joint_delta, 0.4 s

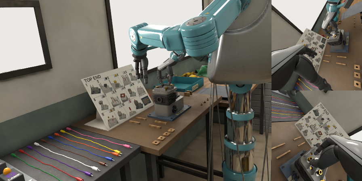R joints 28 3 -65 108 -9 -101 63, 361 34 193, 1 -1 -100, 100 0 1, 9, tips 15 30 125, 15 64 126, 6 43 74. L joints 27 67 -33 118 82 -60 -20, 391 269 276, 0 0 -100, -57 82 0, 96, tips 15 12 123, 24 -106 124, 6 -106 125. Torso joints 510. Base. Camera 7 1194 498, 40 -88 -26, -92 -39 -10

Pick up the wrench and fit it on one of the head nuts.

R503497503506502490496501t500500500i500500500m500500499 Lt500500500i500500500m500500500 B500500500
